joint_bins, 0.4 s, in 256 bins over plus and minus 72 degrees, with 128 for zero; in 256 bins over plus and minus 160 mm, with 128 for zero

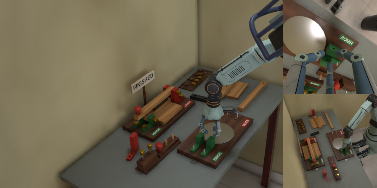R joints -34 9 113 -6 48 -69, 335 236 116, 0 3 -100, -28 96 3, 34, tips 0 -24 147, 22 13 147, -22 13 146. Torso joints 181. Base. Camera -598 1171 1150, 73 -45 -52, -57 -82 -9

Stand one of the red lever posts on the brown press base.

128 126 127 128 131 128 60 128 128 128 128 128 128 128 128 128 128 128 128 128
